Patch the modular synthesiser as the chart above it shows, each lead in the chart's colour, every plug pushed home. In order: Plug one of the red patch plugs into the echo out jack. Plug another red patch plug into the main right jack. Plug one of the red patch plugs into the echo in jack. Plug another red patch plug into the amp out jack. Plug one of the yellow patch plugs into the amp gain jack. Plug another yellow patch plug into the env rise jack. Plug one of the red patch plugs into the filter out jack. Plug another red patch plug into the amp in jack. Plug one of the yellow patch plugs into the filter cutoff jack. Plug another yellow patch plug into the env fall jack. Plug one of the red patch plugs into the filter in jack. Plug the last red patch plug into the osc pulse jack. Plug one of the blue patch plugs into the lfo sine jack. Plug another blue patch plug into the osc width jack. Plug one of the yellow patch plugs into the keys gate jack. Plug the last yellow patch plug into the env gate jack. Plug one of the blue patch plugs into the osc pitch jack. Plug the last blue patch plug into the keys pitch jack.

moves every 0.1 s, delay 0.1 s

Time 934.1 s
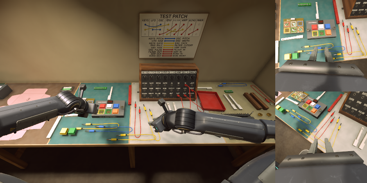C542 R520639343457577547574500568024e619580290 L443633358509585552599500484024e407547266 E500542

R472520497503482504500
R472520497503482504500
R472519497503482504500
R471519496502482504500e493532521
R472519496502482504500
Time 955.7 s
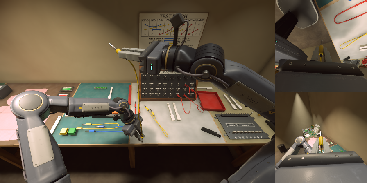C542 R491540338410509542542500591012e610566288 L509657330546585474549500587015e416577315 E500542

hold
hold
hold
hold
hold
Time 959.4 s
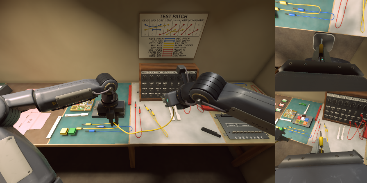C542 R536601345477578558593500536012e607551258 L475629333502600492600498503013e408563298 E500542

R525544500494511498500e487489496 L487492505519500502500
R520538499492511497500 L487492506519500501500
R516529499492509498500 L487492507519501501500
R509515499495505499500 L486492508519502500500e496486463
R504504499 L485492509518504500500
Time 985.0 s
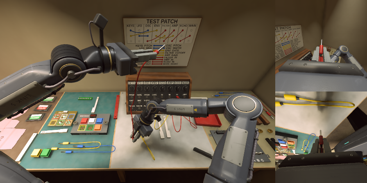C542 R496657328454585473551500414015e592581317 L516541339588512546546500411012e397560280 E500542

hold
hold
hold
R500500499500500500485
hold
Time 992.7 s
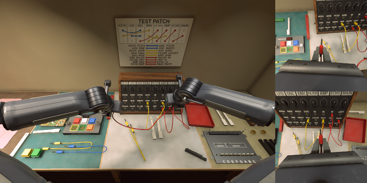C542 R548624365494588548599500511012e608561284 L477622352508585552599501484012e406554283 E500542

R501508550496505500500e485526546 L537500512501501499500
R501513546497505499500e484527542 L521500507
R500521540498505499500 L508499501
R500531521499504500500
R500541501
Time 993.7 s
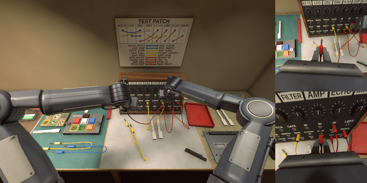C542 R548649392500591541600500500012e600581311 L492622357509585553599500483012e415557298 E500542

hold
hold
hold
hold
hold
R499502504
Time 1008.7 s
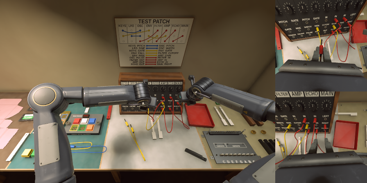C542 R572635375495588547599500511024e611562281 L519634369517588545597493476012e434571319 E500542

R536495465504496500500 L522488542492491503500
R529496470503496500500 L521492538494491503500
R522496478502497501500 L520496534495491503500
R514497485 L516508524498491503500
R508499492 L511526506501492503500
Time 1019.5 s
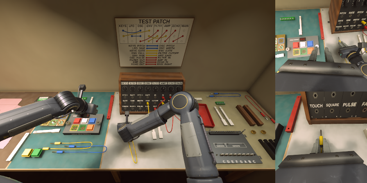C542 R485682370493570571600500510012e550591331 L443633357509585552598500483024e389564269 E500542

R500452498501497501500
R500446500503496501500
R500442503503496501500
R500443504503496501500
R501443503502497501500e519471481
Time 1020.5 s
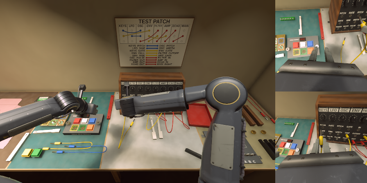C542 R485627373483565574598502522012e565560313 L443633357509585552598500483024e389564268 E500542

R501442508505494500500
R500441508506492500500e514490485
R499441507507491501500
R499442507508490502500
R498439505508488502500
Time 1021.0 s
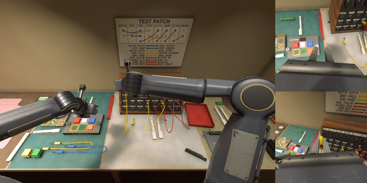C542 R485596378472558577594500535012e572553303 L443633357509585552598500483024e389564268 E500542

R498440503508488503500
R498441501509487504500
R498448500508488504500
R499461501506491503500
R500475502504494502500
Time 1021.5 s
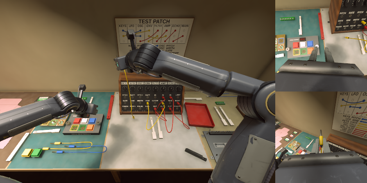C542 R483567380452545576584499554012e579551298 L443633357509585552598500483024e389564269 E500542

R501483502503496501500
R501485501502497501500 L501499498500499500500
R500485499502497502500 L506502497496495501500
R500483497502496502500e504505504 L512505495492491501500
R500471495504493503500 L517507493489488501500
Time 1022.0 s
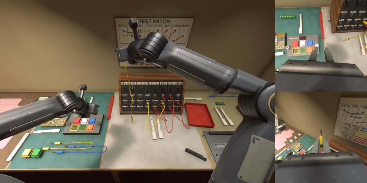C542 R483558380446540574580498560012e581552298 L444634357506587549599500487024e390563270 E500542

R499460492505490505500 L518508492488486501503
R501460483506487507500 L519508491487486500500
R504471474506486508500 L518508492487486499506
R506482469506486508500 L519509492486485499500
R507490467506487507500 L520509491486485498504
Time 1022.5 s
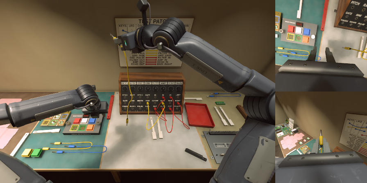C542 R483542372428527564567500574012e587555299 L453638353497596528599500512030e397563285 E500542

R508495468505489506500 L519509491487485497500
R508497467503491505500 L519509492487485497506e510513526
R508498467502493504500 L518509492487486496500e509515525
R508499467502495503500 L518509492488486495506e508514521
R508499469 L518509491488485494500e506513518
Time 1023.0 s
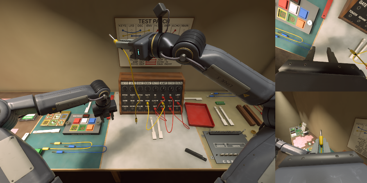C542 R487540356417516553554500584012e600561294 L463644349498600503593500538046e403568299 E500542

R508499470 L519509491488485494508
R507499473500499500500 L519508492489486493500
R507500474 L519509493489486493509
R507500477 L519509493489485492500
R505500482 L519508492490485491510
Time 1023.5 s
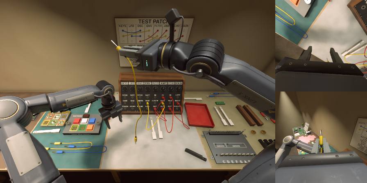C542 R491540342416514552552500585012e607561285 L473649346512598483579501561063e406575307 E500542

R503499489 L518508492491485490500
L518509493491486490511
L518509493492485490500
L518509493492486490508
L516507493493488490500
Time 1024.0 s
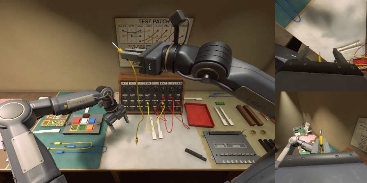C542 R493540339415514551552500585012e609561281 L483654342534590474560500580091e404582309 E500542

L513505494495490492500
L507502496498494496500e494509499
R500500498
hold
hold
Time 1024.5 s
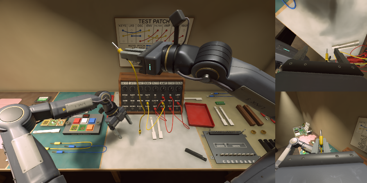C542 R493540338415514551552500585012e609561282 L487655341545585473550500587092e400587309 E500542

hold
hold
hold
R499499498 L499500499
hold
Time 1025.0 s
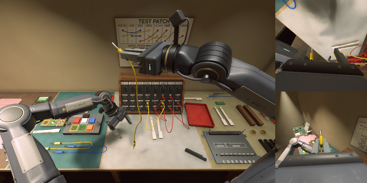C542 R492540338415514551552500585012e609561282 L487655341545585473550500587092e400587309 E500542

hold
hold
hold
hold
hold
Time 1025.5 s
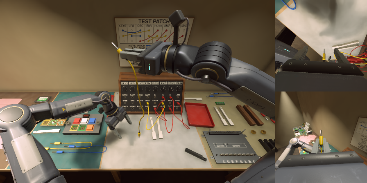C542 R492540338415514551552500585012e609561281 L487656341545585473550500587092e400587309 E500542

hold
hold
hold
hold
hold
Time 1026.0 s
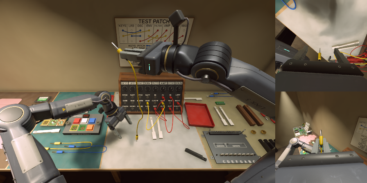C542 R492540338415514551552500585012e609561281 L487656341545585473550500587092e400587309 E500542

hold
hold
hold
hold
hold
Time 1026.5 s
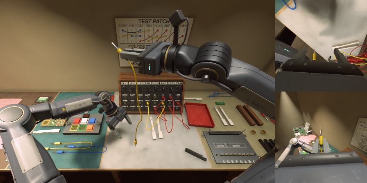C542 R492540338415514551552500585012e609561281 L487656341545585473550500587092e400587309 E500542

hold
L502499498500500500505
L513500491
L526501484500500500511
L534501480
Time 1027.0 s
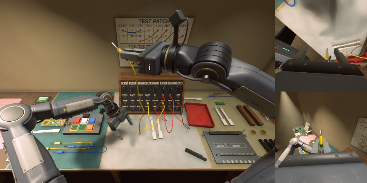C542 R492540338415514551552500585012e609561281 L490656338545585473550500587092e401587310 E500542

L533500480500500500493
L525500485
L514500491500500499473
L506500496
L503499497500500500467
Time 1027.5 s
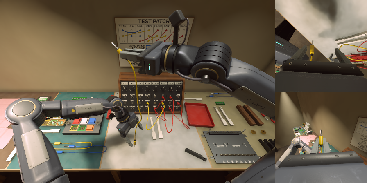C542 R492540338415514551552500585012e609561281 L503656331546585473550500587092e408585314 E500542

L502499498
L502499498500500500486
L502499498
L502499497501500500489
L502500497
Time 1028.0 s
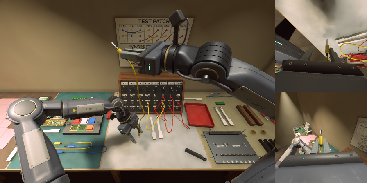C542 R492540338415514551552500585012e609561281 L504656331545585473550501587049e409584315 E500542

L502500498500500500488
L503499498
L503499498500500500493
L503499497
L503500497500500500495
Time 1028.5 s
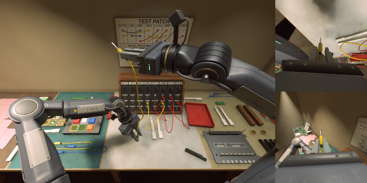C542 R492540338415514551552500585012e609561281 L505656330545585473550500587026e410584315 E500542

L504500496
L505499496500500500494
L505499495
L505499496
L503500497
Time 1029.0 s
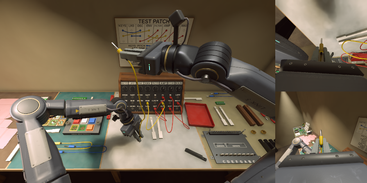C542 R492540338415514551552500585012e609561281 L508656328545585473550501587015e411583316 E500542

hold
hold
hold
hold
hold
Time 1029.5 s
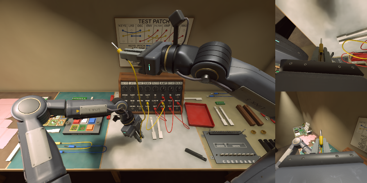C542 R492540338415514551552500585012e609561281 L508656328545585473550501587015e412583316 E500542

L500500499
L500501499500500500485
L500501499
hold
hold
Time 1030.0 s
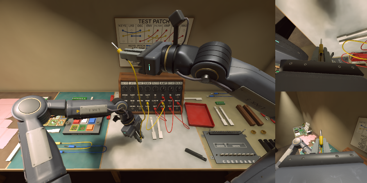C542 R492540338415514551552500585012e609561281 L508657328545585473550501587015e412584316 E500542

hold
hold
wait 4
R513512501498504496500 L500494508505503502500
R527526504495508493500 L501487516510506504500
R538535507494511492500 L501483522514508505500
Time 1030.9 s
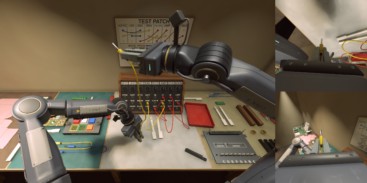C542 R494542339417517553554500584012e610561280 L508656329544586475551499586012e413583316 E500542

R541539508493512491500 L501482526516508506500
R543542509492512490500 L500482528517508506500
R543541509491512490500 L499483529518508505500e510488498
R543541509490512490500 L498485530518508504500
R542542509490513491500e508504479 L498486530518507503500
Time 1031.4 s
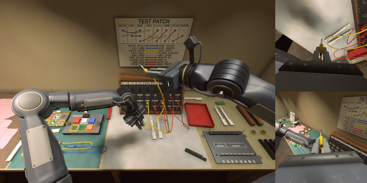C542 R513560343431534564568500573012e619566269 L509648342534594492563484576012e419574315 E500542

R543542509490513491500e506502479 L498488532519506503500
R543542508490513492500e505501481 L498490534519506502500
R543542508489513492500e504501484 L497494535519506501500
R543542509489513493500e501500487 L497498537519505500500
R542541509489512493500e500498489 L496504539520504499500
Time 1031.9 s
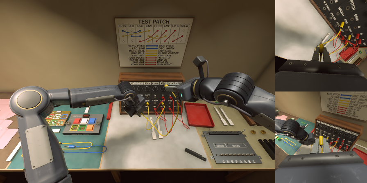C542 R538585349456557569584500554012e622568259 L508642361529593522573463557012e421571314 E500542

R543541509489512494500e498496491 L497509541520504498500
R542541509489512495500 L503519539519503497500
R543541509488513495500 L511527534517503496500
R542540508488513495500 L524534515511502497500
R540537507489512496500 L531538499
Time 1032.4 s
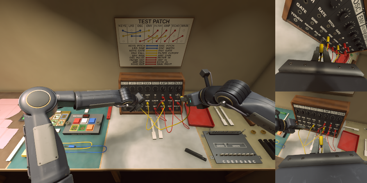C542 R559605353475573564593501536012e622567255 L508648380534581547575446538012e424575318 E500542

R535532506490510497500 L530536495e526524520
R528526505492508498500 L522530499
R515514503496505499500 L511517501
R505504500
R499499498500500499500
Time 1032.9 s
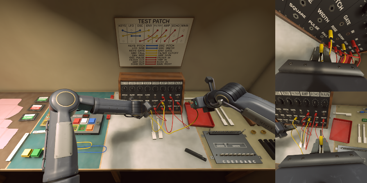C542 R577622357490585552598501518012e621566258 L521666382536578552575443534012e435585326 E500542

hold
hold
hold
R499498500
R498498500
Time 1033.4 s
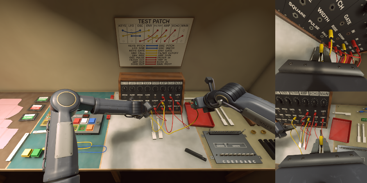C542 R577622357491585552598500518012e621566258 L521666382536577552575443534012e435585326 E500542

hold
hold
hold
hold
L499502504501500500500
L499505509
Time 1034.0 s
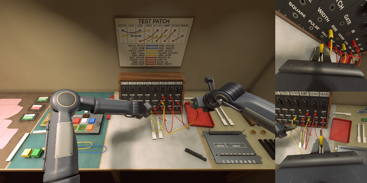C542 R577622358491585552598500518012e621566259 L521666382536577552575443534012e435585326 E500542

L500506511501500499500
L500505510
L499503505
L499500502
hold
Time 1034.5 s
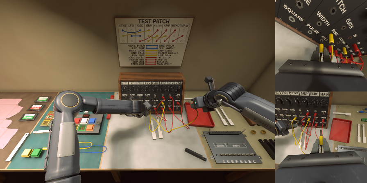C542 R577622358491585552598500518012e621566259 L521669387536577553574442533012e436588328 E500542

hold
hold
L499503506
L499507514
L499509518
L498509519
